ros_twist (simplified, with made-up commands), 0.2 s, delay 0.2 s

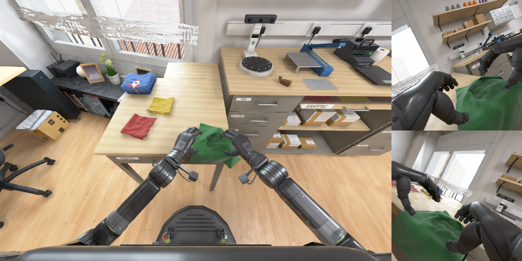R 423 -132 817, 49 44 -75, 74 25 63, 57, tips 15 11 125, 21 82 125, 4 83 125, -13 83 122, -27 86 109. L 429 -8 821, 51 -43 -75, -75 20 -63, 70, tips 15 -4 125, 21 -89 125, 4 -89 125, -13 -89 122, -28 -91 108. Base. Head 0 49. Camera 102 -1 1339, 61 0 -80, 0 -100 0

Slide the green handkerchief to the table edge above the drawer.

right_twist: {linear: {x: 0.030, y: 0.035, z: 0.000}, angular: {x: 0.00, y: 0.00, z: 0.00}}
right_gripper: {position: 0.060}
right_thumb: {thumb_x: 0.000, thumb_y: 0.000, thumb_z: 0.000}
right_index: {index_x: 0.000, index_y: 0.000, index_z: 0.000}
right_middle: {middle_x: 0.000, middle_y: 0.000, middle_z: 0.000}
right_ring: {ring_x: 0.000, ring_y: 0.000, ring_z: 0.000}
right_little: {little_x: 0.000, little_y: 0.000, little_z: 0.000}
left_twist: {linear: {x: 0.031, y: 0.037, z: 0.000}, angular: {x: 0.00, y: 0.00, z: 0.00}}
left_gripper: {position: 0.074}
left_thumb: {thumb_x: 0.000, thumb_y: 0.000, thumb_z: 0.000}
left_index: {index_x: 0.000, index_y: 0.000, index_z: 0.000}
left_middle: {middle_x: 0.000, middle_y: 0.000, middle_z: 0.000}
left_ring: {ring_x: 0.000, ring_y: 0.000, ring_z: 0.000}
left_little: {little_x: 0.000, little_y: 0.000, little_z: 0.000}
cmd_vel: {linear: {x: 0.000, y: 0.000}, angular: {z: 0.00}}
head: {pan: 0.00, tilt: 0.00}
